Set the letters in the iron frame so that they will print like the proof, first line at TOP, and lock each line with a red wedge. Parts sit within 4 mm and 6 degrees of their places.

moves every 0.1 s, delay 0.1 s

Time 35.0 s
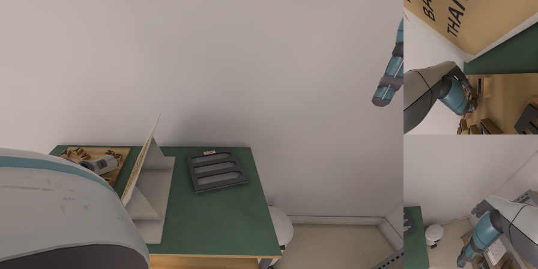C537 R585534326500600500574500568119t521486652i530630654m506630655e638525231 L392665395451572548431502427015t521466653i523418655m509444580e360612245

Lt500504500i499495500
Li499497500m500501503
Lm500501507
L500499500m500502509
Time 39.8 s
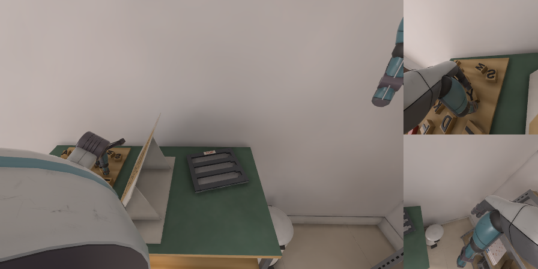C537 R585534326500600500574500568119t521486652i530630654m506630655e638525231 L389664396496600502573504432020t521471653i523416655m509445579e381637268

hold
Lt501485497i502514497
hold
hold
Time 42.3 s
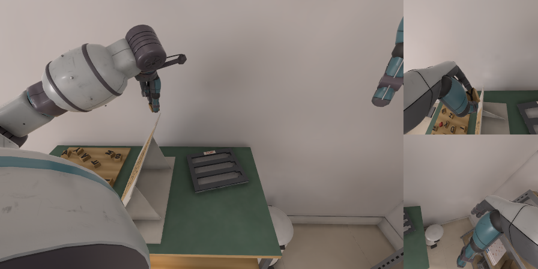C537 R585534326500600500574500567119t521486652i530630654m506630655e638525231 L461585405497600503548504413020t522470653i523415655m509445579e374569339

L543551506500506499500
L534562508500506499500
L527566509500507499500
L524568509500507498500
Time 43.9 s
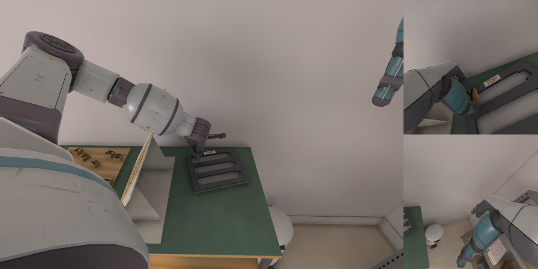C537 R585534326500600500574500568119t521486652i530630654m506630655e638525231 L497657413498600503525503403020t522470653i523415655m509445579e410539367

L495511499500501501500
L495512499
L497508500t500490498i501510498
L498505500t500496499i500504499
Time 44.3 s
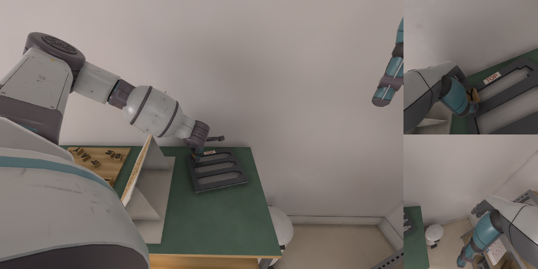C537 R585534326500600500574500568119t521486652i530630654m506630655e638525231 L496660413498600503524503403020t522470653i523415655m509445579e411539368

L497503500t500501500i500499500
hold
L498501499t500501500
Li500499500
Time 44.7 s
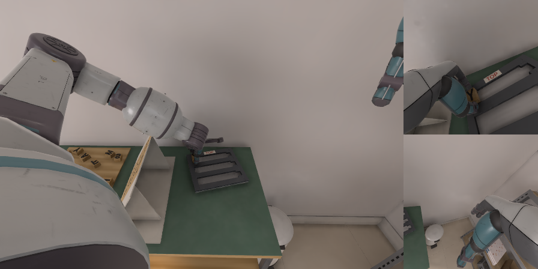C537 R585534326500600500574500568119t521486652i530630654m506630655e638525231 L494661413498600503525503403022t522472653i523414655m509445579e411540368

Lt501503500i500497500
Lt500505500i499494500m500501504
Lt500504500i499496500m500501508
Lt499501500m500502509
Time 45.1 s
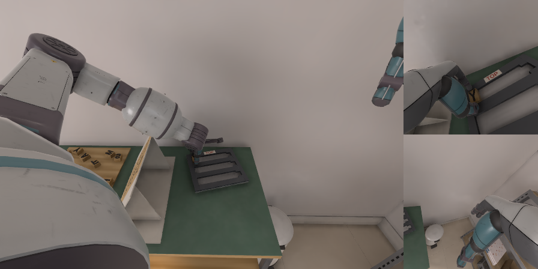C537 R585534326500600500574500568119t521486652i530630654m506630655e638525231 L494662413498600503525503403027t522475653i523410655m509445580e411540368

L500496500m500500508
L500488500500501500500m500500506
L499473498500506500500m500500503
L497457494500513500500m500499502
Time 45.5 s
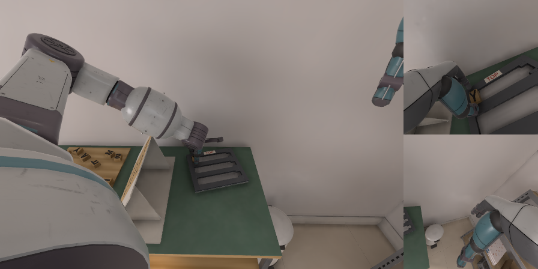C537 R585534326500600500574500568119t521486652i530630654m506630655e638525231 L494660413498600503524503403028t521476653i522408655m509446591e409540367

L496447490500519500500m500499501
L496445487500522499500
L495446486500523499500e445552456
L495443485500525499500e454550456
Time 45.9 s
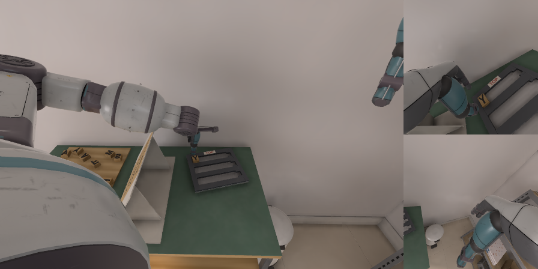C537 R585534326500600500574500568119t521486652i530630654m506630655e638525231 L494640410498600503501503400028t521476653i522408655m509446593e388550354

L494437485500527500500
L490435483500529500500
L486434482500529499500
L476439481500529499500e480531466
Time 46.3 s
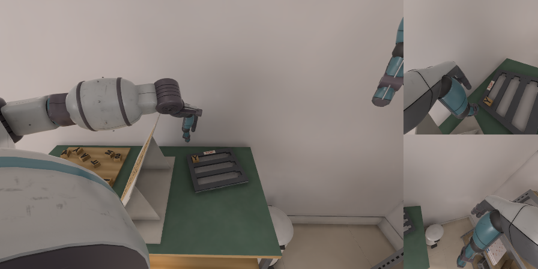C537 R585534326500600500574500568119t521486652i530630654m506630655e638525231 L491616403499600504466504406028t521476653i522408655m509446593e372568338

L467444481499529499500e482528467
L455454481499529500500e484529465
L446464481499529500500e484527463
L439477480499529500500e484524461
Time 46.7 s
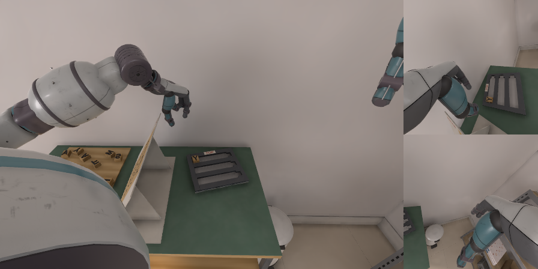C537 R585535326500600500574500568119t521486652i530630654m506630655e638526231 L479594396502600504432504427028t521476653i522408655m509446593e365581324

L437489478498529500500e487522463
L437503475498529500500
L440514473498529500500
L444528471498528501500
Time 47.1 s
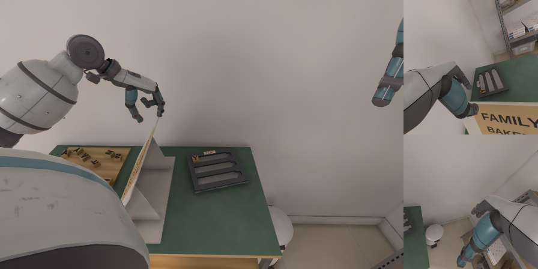C537 R585534326500600500574500568119t521486652i530630654m506630655e638525231 L455588386504600503409505459028t521476653i522408655m509446593e360591308

L448535471499528501500
L451539471499529501500e494514465
L451541471498529501500
L452541471498529502500
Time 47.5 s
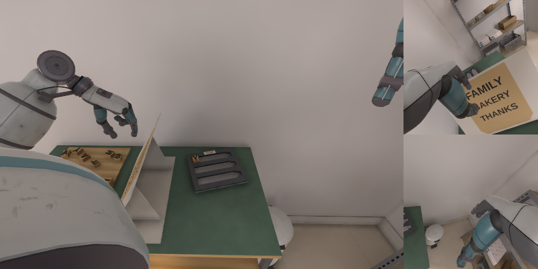C537 R585534326500600500574500568119t521486652i530630654m506630655e638525231 L434601375505600502400505497028t521476653i522408655m509446593e359602292

L452541471498529502500
L452541471499529502500
L452541471499529501500
L452542470499529502500e492493476
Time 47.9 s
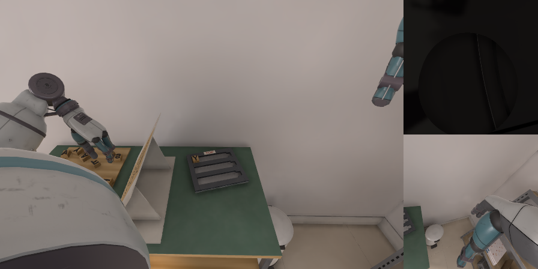C537 R585534326500600500574500568119t521486652i530630654m506630655e638525231 L415617363504600500407504536028t521476653i522408655m509446593e357605280

L452541470498529502500e483475475
L452540470499529502500e477459476
L452540471499528502500e477455477
L452540471500528502500e482460481
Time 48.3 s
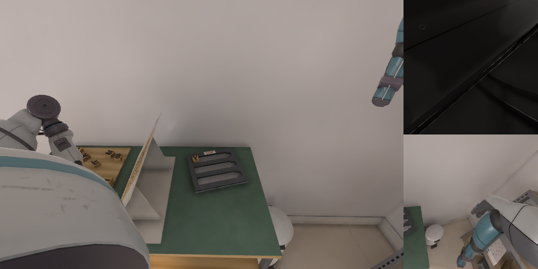C537 R585534326500600500574500568119t521486652i530630654m506630655e638525231 L397634351503600498428504570028t521476653i522408655m509446593e352598270

L454539472499527502500e486465483
L461534476499523502500e486460489
L469528482500518502500e489465494
L479522488500512502500e494480497
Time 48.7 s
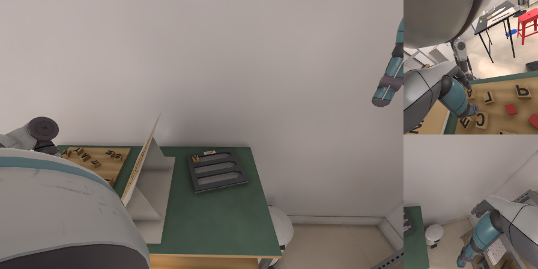C537 R585534326500600500574500568119t521486652i530630654m506630655e638525231 L379649340502600496458504590028t521476653i522408655m509446593e346584263

L489515494500506501500e498494497
L497508498500502501500
L499503499
hold
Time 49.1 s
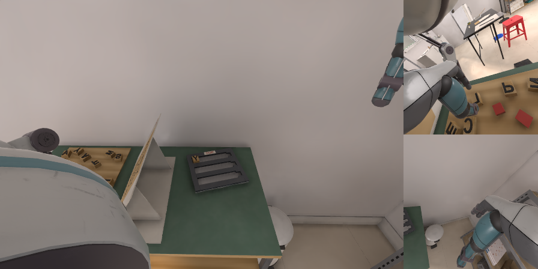C537 R585535326500600500574500568119t521486652i530630654m506630655e638526231 L374656337500600496468504595028t521476653i522408655m509446593e345579262

hold
hold
L501505499500501500500
L502510498500502499500
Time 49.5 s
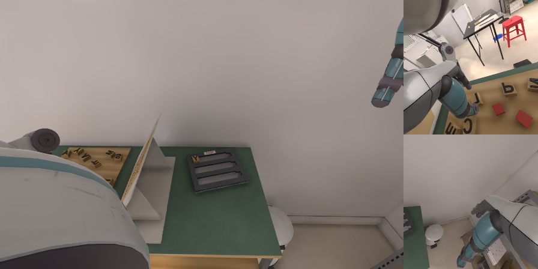C537 R585535326500600500574500568119t521486652i530630654m506630655e638526231 L374656336500600496468504595028t521476653i522408655m509446593e345579262

L502514499
L501515500t500499500i500503500
L501514500t500495500i501506500
L500512500i501506500
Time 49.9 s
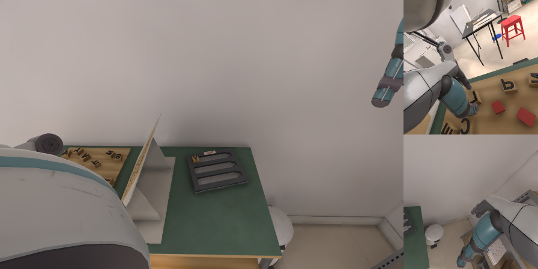C537 R585535326500600500574500568119t521486652i530630654m506630655e638526231 L374662336501600496470504595027t521475653i522410655m509446593e345581263

L500507500i501506500
Lt500497500i500501500
Lt501491499i501511498m500500499
Lt502480495i503521494m500501496
Lt502476493i504525492
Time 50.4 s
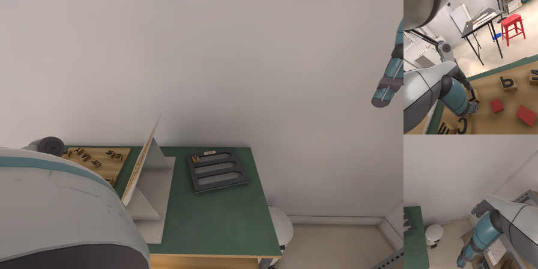C537 R585535326500600500574500568119t521486652i530630654m506630655e638526231 L374664336501600496470504595021t522471653i523414655m509446592e346582263

L500495500t502480495i503520494m500500496
L500487500500499500500t501483496i502518495m500500496
L505474503500495500500i502517495m500500496
L513461508500488500500t501484497i502516496m500500496
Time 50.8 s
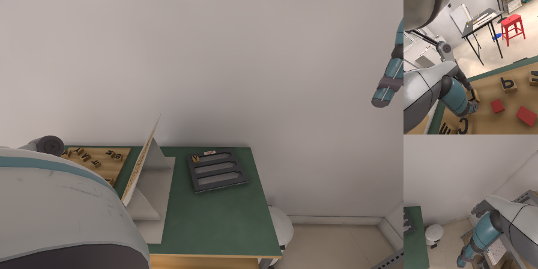C537 R585535326500600500574500568119t521486652i530630654m506630655e638526231 L374662336501600496469504595019t522471653i523416654m509446587e346581262

L526453516500481500500t501485497i502515496m500500496
L537453522500475500500m500500496
L544455527500472499500t501485497i502514497m500500497e503507514
L546456529500471499500t501486497i502513497m500499497e503505516
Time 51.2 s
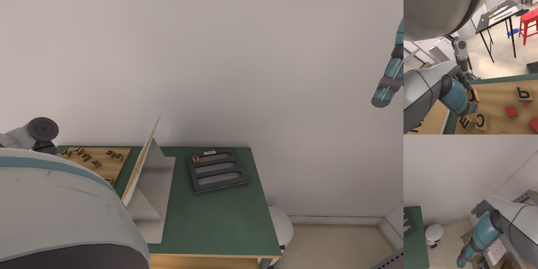C537 R585535326500600500574500568119t521486652i530630654m506630655e638526232 L383645342500600497448503585019t521471653i523416654m509446582e346582264

L547456529500471499500e503504516
Re500500500 L548456528500471498500m500498499e503504517
L548455529500470498500t502487497i502513497e502501518
L547456528500470499500
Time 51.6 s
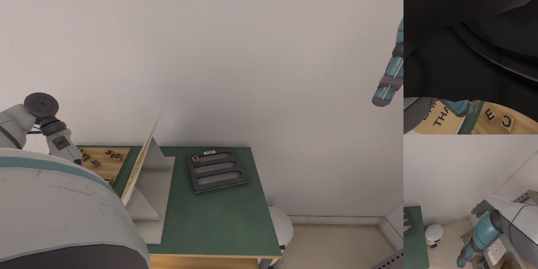C537 R585534326500600500574500568119t521486652i530630654m506630655e638525231 L404625354502600498416503554020t521471653i523416655m509444579e346582272

L547456529500470499500i502512497
L548455529501471498500
L547456529501471498500t501486497i502514497e502493522
L548457528501471498500e501488523
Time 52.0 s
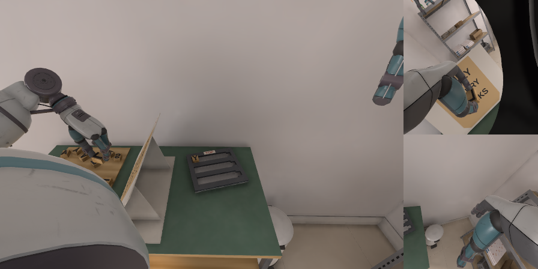C537 R585534326500600500574500567119t521486652i530630654m506630655e638525231 L420609364502600498402502522020t522471653i523416655m509444579e347581278

L550460529501470499500t501485497i502515496
L552464531501470499500
L556470533501471499500t501486497i502514496e510492540
L558479535501471499500e515495546
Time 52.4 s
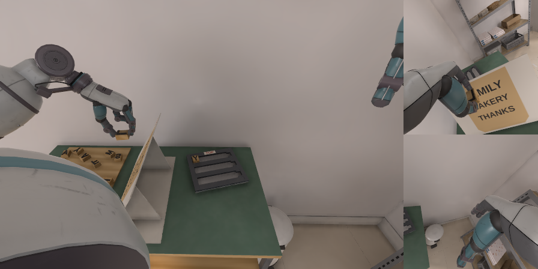C537 R585534326500600500574500568119t521486652i530630654m506630655e638526232 L440594376502600500402502481020t522471653i523416655m509444579e348575291

L559491536501471499500e516488547
L560502536502470499500t502484496i502515496
L557519533502470499500t502483496i502516496
L552532530502471499500i502517496e522492541
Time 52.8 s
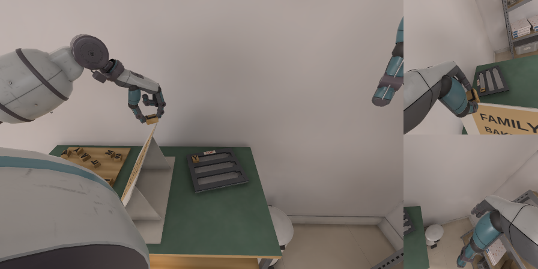C537 R585534326500600500574500567119t521486652i530630654m506630655e638525231 L462589390502600500417502444020t522471653i523416654m509444579e354569309

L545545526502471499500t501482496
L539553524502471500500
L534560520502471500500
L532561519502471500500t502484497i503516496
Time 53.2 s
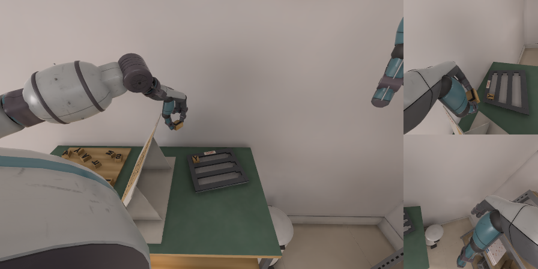C537 R585535326500600500574500568119t521486652i530630654m506630655e638526231 L481606401501600501445502416020t521470653i523416655m509444579e363565327

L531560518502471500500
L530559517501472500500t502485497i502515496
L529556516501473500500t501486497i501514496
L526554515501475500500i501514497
